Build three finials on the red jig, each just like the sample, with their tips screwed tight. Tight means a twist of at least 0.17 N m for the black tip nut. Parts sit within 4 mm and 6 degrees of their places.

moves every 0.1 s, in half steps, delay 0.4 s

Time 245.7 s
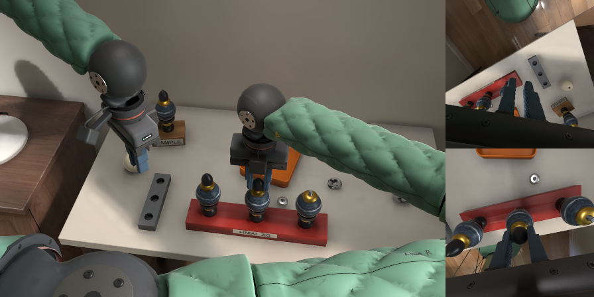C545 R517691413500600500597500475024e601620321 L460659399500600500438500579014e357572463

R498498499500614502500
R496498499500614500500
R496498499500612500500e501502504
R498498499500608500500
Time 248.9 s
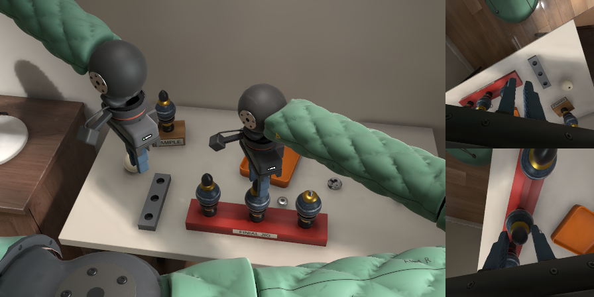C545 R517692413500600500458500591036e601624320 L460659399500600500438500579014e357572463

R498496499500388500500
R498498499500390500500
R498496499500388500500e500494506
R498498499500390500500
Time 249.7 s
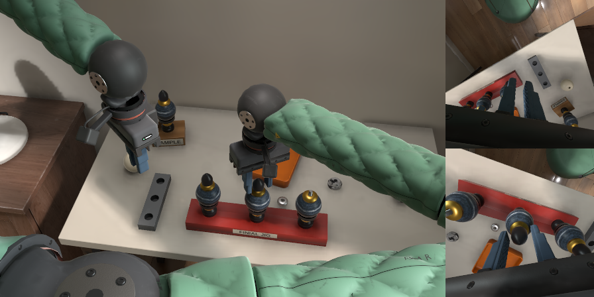C545 R517692413500600500411500455036e601623321 L460659399500600500438500579014e357572463

R498498499500388500500
R498498499500388500500e501500504
R498496499502390500500
R498496499502390500500
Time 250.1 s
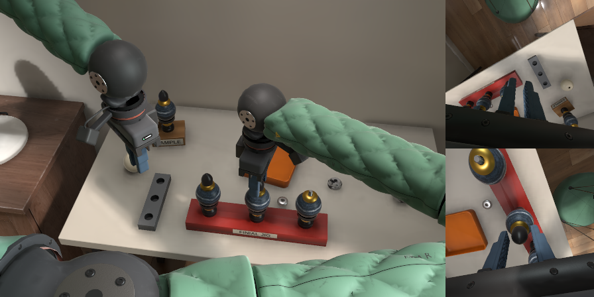C545 R517691413500600500462500408036e601622321 L460659399500600500438500579014e357572463

R498496499500390498500e500496508
R498496499500388498500
R496496499500388500500
R498498499500388500500e500494506
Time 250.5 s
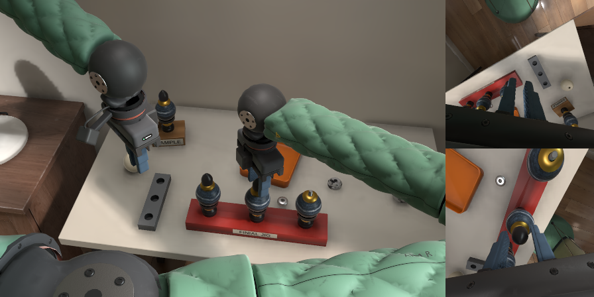C545 R517692413500600500541500409036e601621321 L460659399500600500438500579014e357572463

R498498499500388500500
R498496499500388500500
R498496499500396500500
R498496499500436498500
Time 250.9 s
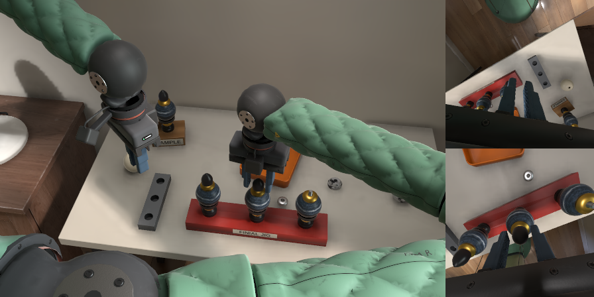C545 R517691413500600500597500476036e601620321 L460659399500600500438500579014e357572463

R498496499500476498500
hold
R498498499500500500478
hold
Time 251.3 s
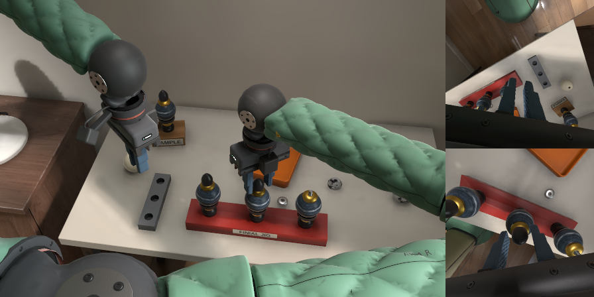C545 R517692413500600500587500549036e601619321 L460659399500600500438500579014e357572463

hold
hold
hold
hold
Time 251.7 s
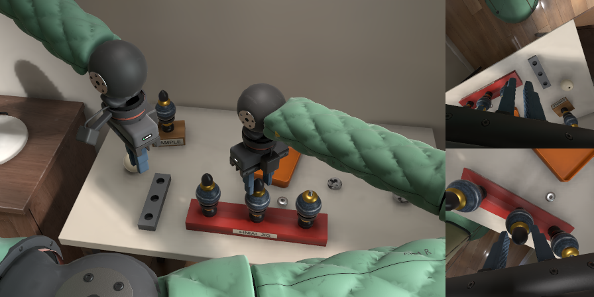C545 R517692413500600500585500553036e601619321 L460659399500600500438500579014e357572463

R498496499500546500500
R498496499500590500500
R498496499500610500500e499508504
R496496499500612500500
R496496499500612500500e500502506
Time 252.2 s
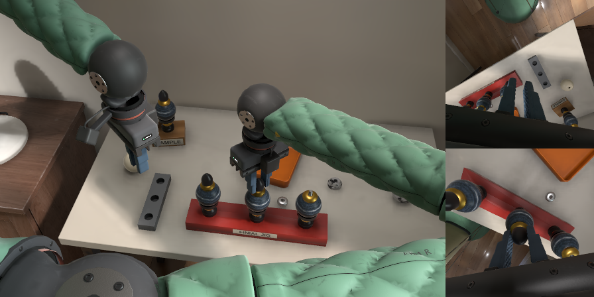C545 R517692413500600500585500553024e601620321 L460659399500600500438500579014e357572463

R498496499500612500500
R498496499502610500500
R498496499502612500500e500502502
R498496499500612500500
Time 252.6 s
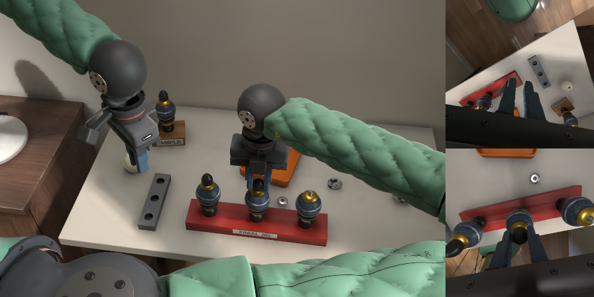C545 R517692413500600500597500474024e601621321 L460659399500600500438500579014e357572463

R496496499500610500500
R496496499500612500500
R498496499502612500500e500502502
R498498499502610500500
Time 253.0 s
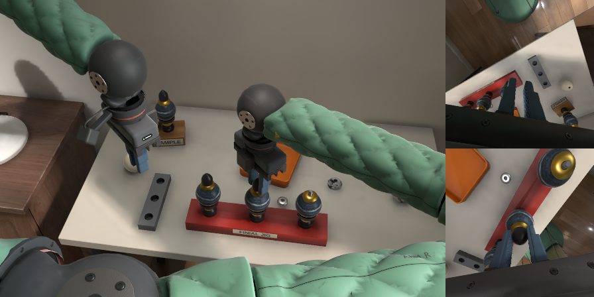C545 R517692413500600500548500412024e601621321 L460659399500600500438500579014e357572463

R498498499500612500500
R496496499500612500500
R498496499500610500500e499502504
R498496499500610500500
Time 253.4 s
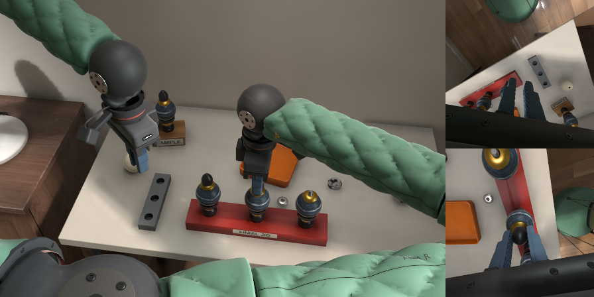C545 R517692413500600500470500404024e601622321 L460659399500600500438500579014e357572463

R498496499502612500500
R496496499502612500500
R498496499500612500500e498504507
R498498499500612500500
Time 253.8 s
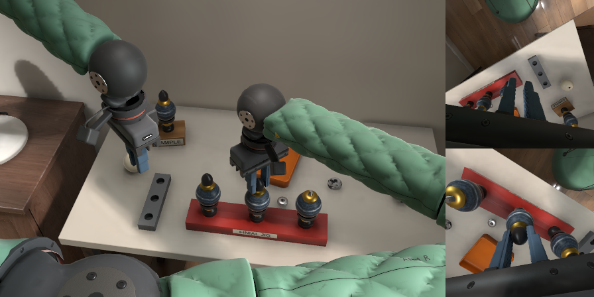C545 R517692413500600500416500446024e601623321 L460659399500600500438500579014e357572463

R498498499500612500500
R498498499500612500500
R498496499500612500500e499506504
R498496499500610500500
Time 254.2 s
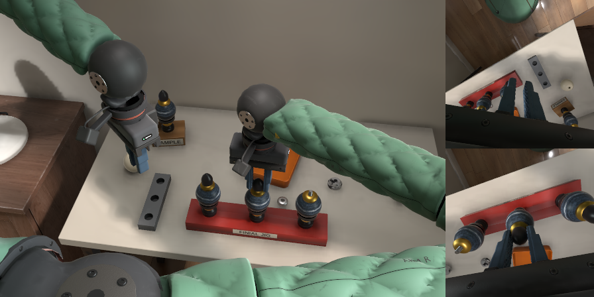C545 R517692413500600500406500534024e601624321 L460659399500600500438500579014e357572463

R496496499500610500500e500502506
R496496499500612500500
R498496499500602500514
R498496499502566500512
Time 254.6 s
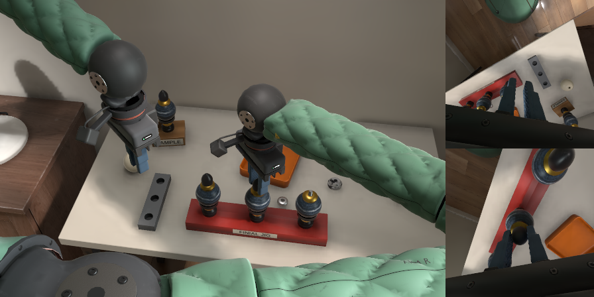C545 R517692413500600500451500587024e601625321 L460659399500600500438500579014e357572463

R498496499500526500500
hold
R498498499500492500500
R498498499502454500500e499496504
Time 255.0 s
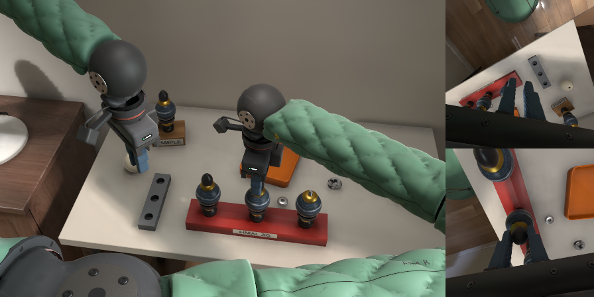C545 R517692413500600500533500594036e601626321 L460659399500600500438500579014e357572463

R498496499500414500500
R498496499500394500500
R498498499500390500500e498500507
R498498499500390500500
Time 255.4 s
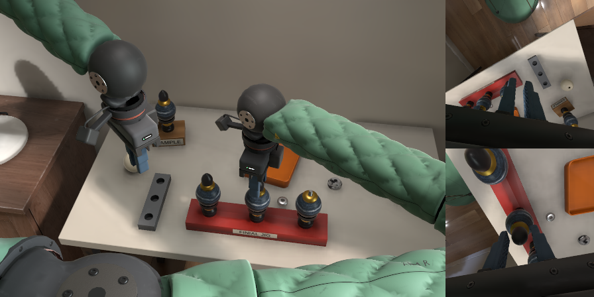C545 R517692413500600500533500594036e601626321 L460659399500600500438500579014e357572463

R498496499500388500500e498494509
R497498497500388500500
R498496499502388500500
R498496499500390500500e500496506
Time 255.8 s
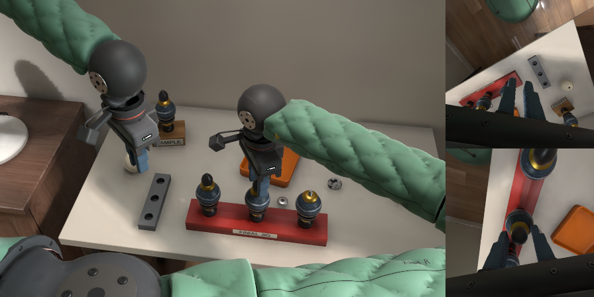C545 R517692413500600500459500591036e601625320 L460659399500600500438500579014e357572463

R498496499500388500500
R496496499500388500500
R496496499500388500500
R498496499500388500500e500494506
